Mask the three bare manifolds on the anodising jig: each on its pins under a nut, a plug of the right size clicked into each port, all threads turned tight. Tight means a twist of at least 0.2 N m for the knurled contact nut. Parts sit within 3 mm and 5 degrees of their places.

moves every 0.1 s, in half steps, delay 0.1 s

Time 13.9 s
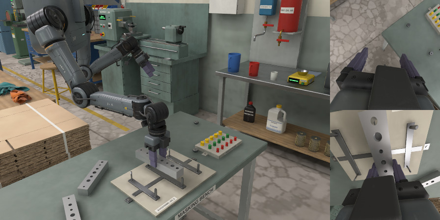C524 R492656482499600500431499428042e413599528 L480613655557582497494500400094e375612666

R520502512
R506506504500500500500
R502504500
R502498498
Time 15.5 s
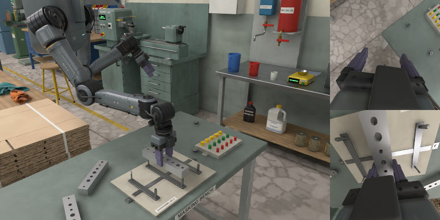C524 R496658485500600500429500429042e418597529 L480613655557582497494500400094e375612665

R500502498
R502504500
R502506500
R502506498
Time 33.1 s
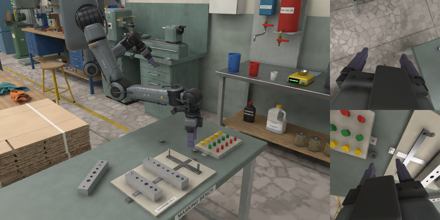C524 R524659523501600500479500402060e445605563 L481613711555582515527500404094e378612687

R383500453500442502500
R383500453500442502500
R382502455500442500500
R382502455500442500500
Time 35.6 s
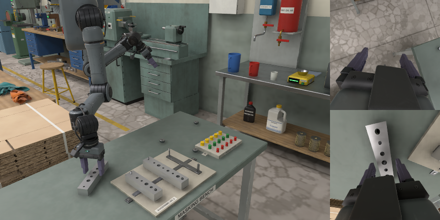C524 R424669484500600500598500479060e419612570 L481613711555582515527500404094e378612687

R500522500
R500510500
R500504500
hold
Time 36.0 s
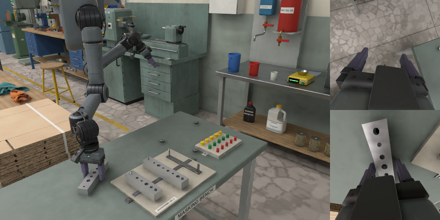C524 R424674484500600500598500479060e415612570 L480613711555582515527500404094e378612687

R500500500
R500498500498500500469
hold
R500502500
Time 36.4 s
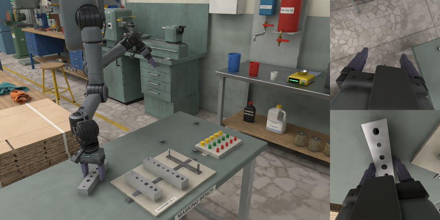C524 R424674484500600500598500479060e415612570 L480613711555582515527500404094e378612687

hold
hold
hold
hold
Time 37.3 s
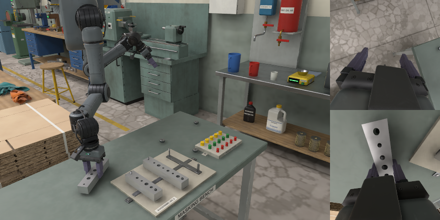C524 R425671484501600500597499476042e418612571 L480613711555582515527500404094e378612687

R598428519500566500500
R614450525500580500500
R622474527500584500500
R622488525500586498500
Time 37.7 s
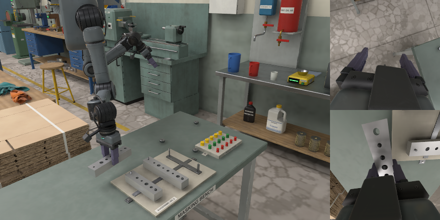C524 R445657489500600500574500433042e424612574 L481613711555582515527500404094e378612687

R622496525500586498500
R624496525500586500500
R624496525500584500500
R624496525500584498500
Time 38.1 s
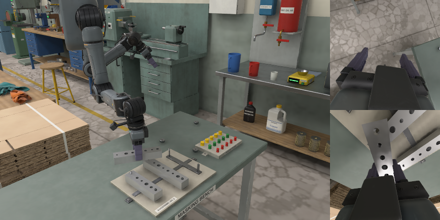C524 R472656495500600500516500401042e423612569 L480613711555582515527500404094e378612687

R624496525500586498500
R622496525500584498500
R614494521500570500500
R600494519500554500500
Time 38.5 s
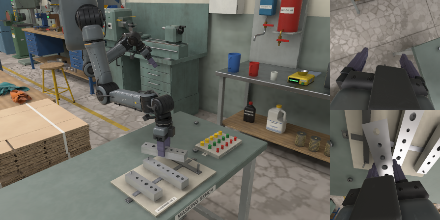C524 R499656501500600500452500412042e431609560 L480613711555582515527500404094e378612687

R574496513498534498500
R546500509500514498500
R522504502
R508504498
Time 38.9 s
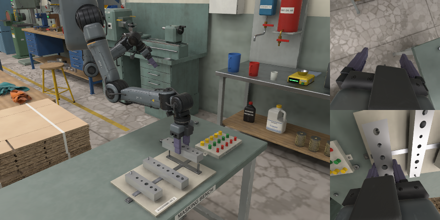C524 R515656504500600500429500429042e442605556 L480613711555582515527500404094e378612687

R502502498
hold
hold
R502496498
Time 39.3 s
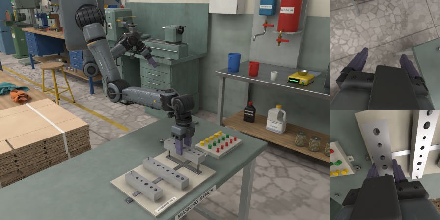C524 R516658504500600500429500429042e443605557 L480613711555582515527500404094e378612687

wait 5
R502494498
hold
hold
hold
R500498498
R500502500500502500500
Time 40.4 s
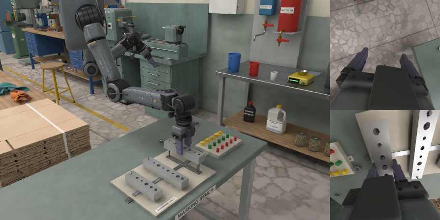C524 R517658504500600500430500429042e443605556 L480613711555582515527500404094e378612687

R500506500
R500508500
R500506500
R502506500
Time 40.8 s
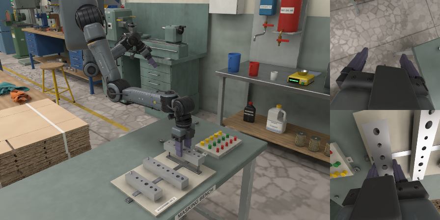C524 R516660504500600500429500430042e443605557 L480613711555582515527500404094e378612687

R502506498
R502506498
R502502498
R502500498
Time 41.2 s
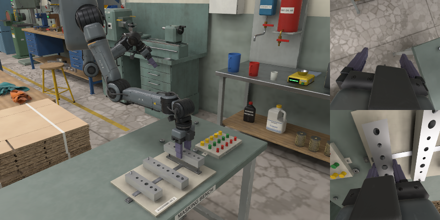C524 R516662504500600500429500430042e444605557 L480613711555582515527500404094e378612687

hold
hold
R502510498
R502520498
R502530498
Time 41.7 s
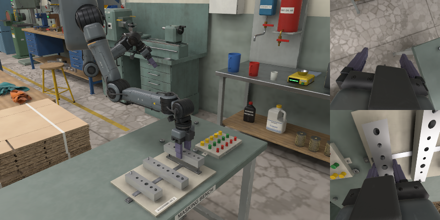C524 R516663504501600499429500430042e443605558 L480613711555582515527500404094e378612687

R504524496
R502520496500500500500
R502512498
R502504498
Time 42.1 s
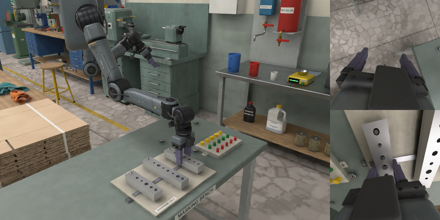C524 R516670504500600501429500430042e445604558 L480613711555582515527500404094e378612687

hold
hold
R502502498498500498512
R502498498
hold
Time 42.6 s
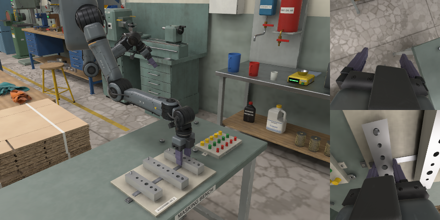C524 R516670504499600501429500430042e445604558 L480613711555582515527500404094e378612687

hold
R498502502500500500500
R498502502
hold
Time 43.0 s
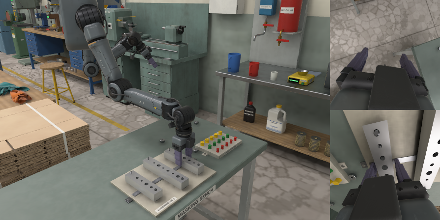C524 R516670504500600500429500430054e445604558 L480613711555582515527500404094e378612687

hold
R500486500
R500472502
R500468502500498500500
R502472506500492500486
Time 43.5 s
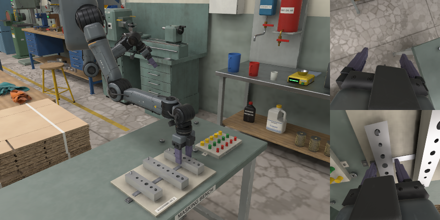C524 R517667504500600500429500430054e444605558 L480613711555582515527500404094e378612687

R510484520500474500500
R520496534500452500500
R527500548500432500500
R531500556500420500500
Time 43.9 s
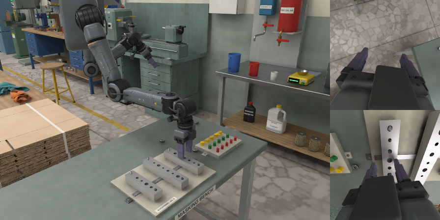C524 R519663508500600500445500417044e444605558 L480613711555582515527500404094e378612687

R533500560500414500500
R533500562500412500500
R535500562500414498500
R533502558500416498500
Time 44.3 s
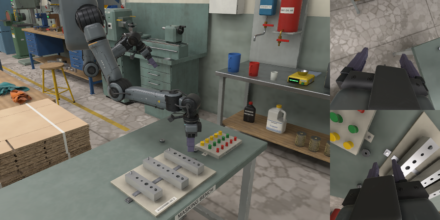C524 R526663522500600499507499400040e445605562 L480613711555582515527500404094e378612687

R527508548500422500500
R522518538500432500500
R514528522502456500500
R506532510502478500500
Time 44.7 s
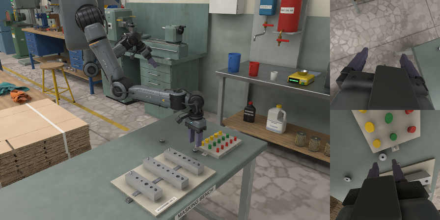C524 R532665533500600499563499422040e448604563 L481613711555582515527500404094e378612687

R502524504
R500514502
R500508500500500500500
hold
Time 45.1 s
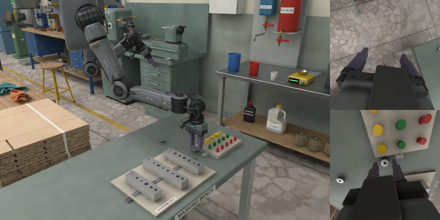C524 R533671534500600500570500429040e449604562 L480613711555582515527500404094e378612687

hold
hold
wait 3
R498500502
hold
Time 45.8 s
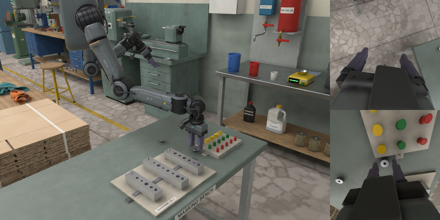C524 R533671534500600500570500429040e449604562 L480613711555582515527500404094e378612687

hold
hold
R500516500
R498528500
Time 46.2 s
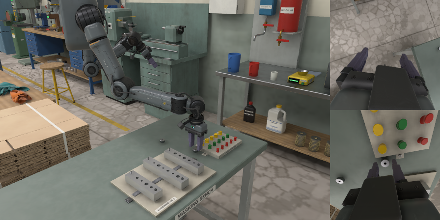C524 R533671534500600500570500429040e448604562 L481613711555582515527500404094e378612687

R496524500
R498514498
R500508498
hold
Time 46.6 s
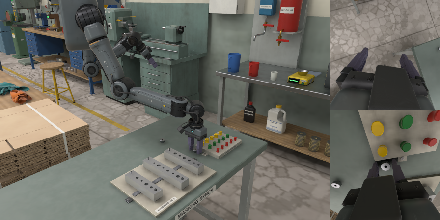C524 R533676534500600500570500429040e449604561 L480613711555582515527500404094e378612687

hold
R500500502500500500460
hold
R500500500
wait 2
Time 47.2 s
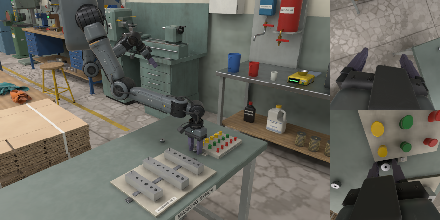C524 R533676534500600500570500429038e449604561 L480613711555582515527500404094e378612687

hold
hold
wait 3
R498484498500494500500
R492464496500486500500
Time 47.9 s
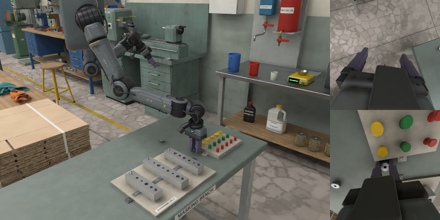C524 R533676534500600500570500429024e449604561 L480613711555582515527500404094e378612687

R482442492500466500500
R470430488500444500500
R462442482500428502500
R456460478500420502500
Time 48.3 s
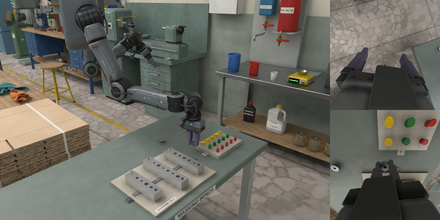C524 R529664533501600500586499449024e446605563 L481613711555582515527500404094e378612687

R456478478500416500500
R456494480500416500500
R456500480500416502500
R458500480500416502500
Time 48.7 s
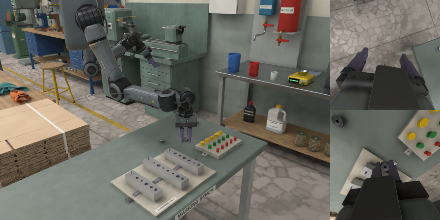C524 R519659528501600500599499511024e444606567 L480613711555582515527500404094e378612687

R458500480500418500500e498502514
R458500480500418500500e494504514
R458500480500416500500e490504514
R462500482500418500500e490504514
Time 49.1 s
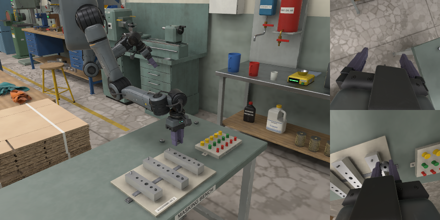C524 R510659523500600500573499569024e444607570 L480613711555582515527500404094e378612687

R468500484498428500500e494504510
R476500488500442500500e498502508
R486500492500464502500e496502504
R496502498500484502500e494502498
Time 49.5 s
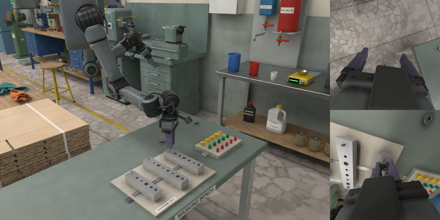C524 R502659520500600500526499597024e442608573 L480613711555582515527500404094e378612687

R498506500500494500500
R500506500
R500506500
hold
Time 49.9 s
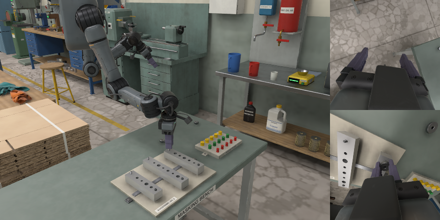C524 R502660519500600500518500598024e441608572 L480613711555582515527500404094e378612687

hold
R500500500
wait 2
R500502500
R500506500
R500510500
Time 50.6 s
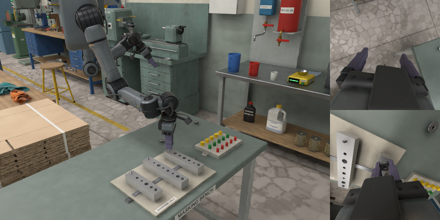C524 R502660519500600500518500598024e440608572 L480613711555582515527500404094e378612687

R500510500
R500510500
R500512500
R500500500
